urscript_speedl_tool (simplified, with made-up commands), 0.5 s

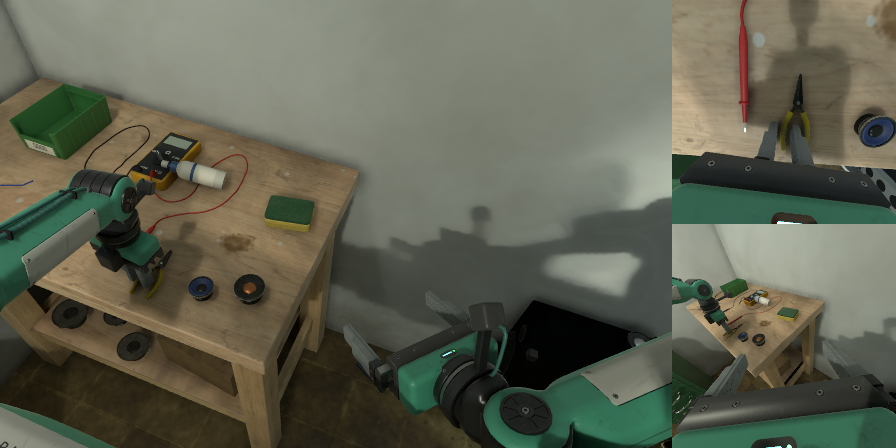R 109 490 282, -40 42 81, 90 0 44, 110. L -306 695 466, 0 100 1, 91 0 -42, 19. Camera 707, 5 75 66, 100 -7 0

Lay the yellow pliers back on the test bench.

right: speedl(in_tool([0.000, 0.000, 0.000, 0.00, 0.00, 0.00]), a=5)
right: rq_move(0)
left: speedl(in_tool([0.001, 0.001, -0.105, 0.00, 0.00, 0.00]), a=5)
left: rq_move(118)
